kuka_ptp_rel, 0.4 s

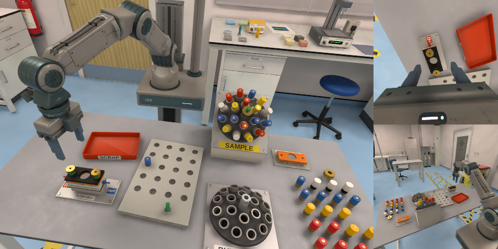R joints 6 48 -18 56 14 78 81, 693 -166 182, 0 0 -100, -97 23 0, 70. Torso joints 517. Camera 1119 184 653, -77 -4 -63, -9 99 5

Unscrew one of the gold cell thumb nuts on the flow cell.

PTP_REL {A1 -1.74, A2 4.68, A3 -7.04, A4 -2.50, A5 6.62, A6 -0.16, A7 36.18}
GRIP(42.0)
